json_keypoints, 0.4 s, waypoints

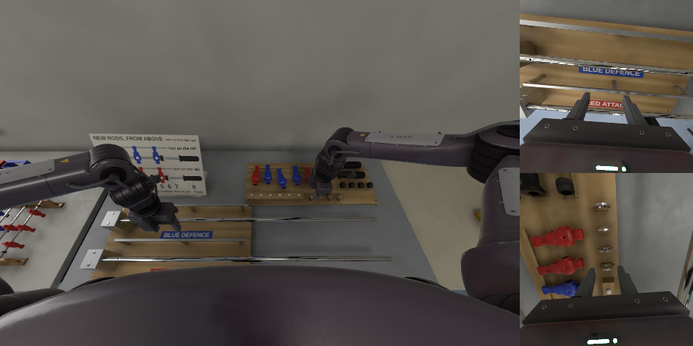R 471 -227 59, 0 0 -100, -100 0 0, 40. L 298 298 139, -13 0 -99, 0 -100 0, 60. Base. Head 0 56. Camera 127 1 712, 56 0 -83, 0 -100 0
{"right": {"points": [470.6, -226.4, 178.6, 501.1, -226.8, 58.7, 441.2, -227.0, 58.4]}, "left": {"points": [313.6, 298.4, 257.8, 297.7, 258.2, 139.0, 297.4, 337.8, 138.7]}, "base": [0.0, 0.0, 0.000], "head": [0.000, 0.977]}

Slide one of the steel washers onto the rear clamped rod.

{"right": {"points": [471.5, -226.9, 141.6, 501.4, -226.4, 21.6, 441.5, -226.5, 21.6]}, "left": {"points": [313.7, 298.3, 258.1, 297.7, 258.1, 139.3, 297.4, 337.6, 139.1]}, "head": [0.001, 0.975]}
